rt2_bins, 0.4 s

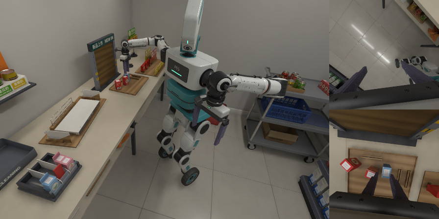R 191 -657 118, 0 1 -100, -79 -61 0, 42. L 326 441 308, 0 0 -100, 0 -100 0, 128. Base. Camera 835 768 851, -50 -62 -60, -81 58 7

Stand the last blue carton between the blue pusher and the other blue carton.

0 128 123 104 128 128 128 171 128 128 128 128 128 128 0 128 128 128
